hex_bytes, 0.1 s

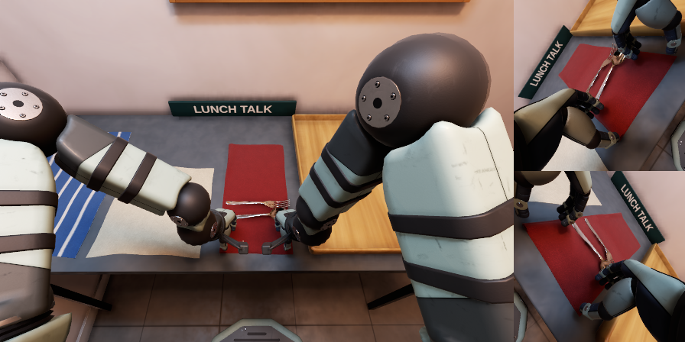R 68 605 244, -1 98 -20, -20 19 96, 46, tips 13 10 104, 18 68 105, 3 69 105, -10 70 102. L -73 597 242, 1 98 -20, -20 -19 -96, 46, tips 13 -10 105, 18 -69 105, 3 -69 105, -11 -69 102. Base. Head 0 53. Camera 652, 0 80 61, 100 0 0

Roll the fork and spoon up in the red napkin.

7FD7F286978A7EA7F46D880080080080080080080080080080080080080D8028748767E87FF6EA800800800800800800800800800800800800800800800800800
